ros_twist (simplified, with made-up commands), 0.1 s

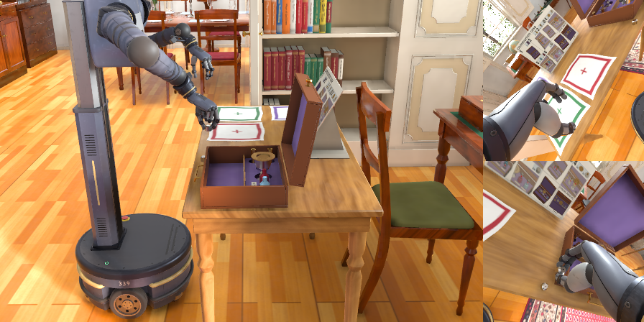R 383 -246 133, 0 0 -100, 99 -17 0, 11, tips 16 34 124, 25 60 125, 7 59 125, -10 43 56, -22 41 51. L 331 268 205, 0 0 -100, -86 51 0, 52, tips 15 -13 125, 23 -81 126, 6 -80 125, -10 -40 66, -22 -39 59. Base. Camera 500 -2034 742, 0 92 -39, 100 -1 -2

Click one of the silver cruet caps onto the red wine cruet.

right_twist: {linear: {x: 0.059, y: -0.169, z: 0.016}, angular: {x: 0.00, y: -0.05, z: 0.00}}
right_gripper: {position: 0.000}
right_thumb: {thumb_x: 0.000, thumb_y: 0.000, thumb_z: 0.000}
right_index: {index_x: 0.000, index_y: 0.000, index_z: 0.000}
right_middle: {middle_x: 0.000, middle_y: 0.000, middle_z: 0.000}
right_ring: {ring_x: 0.000, ring_y: 0.000, ring_z: 0.000}
right_little: {little_x: 0.000, little_y: 0.000, little_z: 0.000}
left_twist: {linear: {x: 0.000, y: 0.000, z: 0.000}, angular: {x: 0.00, y: 0.00, z: 0.00}}
left_gripper: {position: 0.052}
left_thumb: {thumb_x: 0.000, thumb_y: 0.000, thumb_z: 0.000}
left_index: {index_x: 0.000, index_y: 0.000, index_z: 0.000}
left_middle: {middle_x: 0.000, middle_y: 0.000, middle_z: 0.000}
left_ring: {ring_x: 0.000, ring_y: 0.000, ring_z: 0.000}
left_little: {little_x: 0.000, little_y: 0.000, little_z: 0.000}
cmd_vel: {linear: {x: 0.000, y: 0.000}, angular: {z: 0.00}}
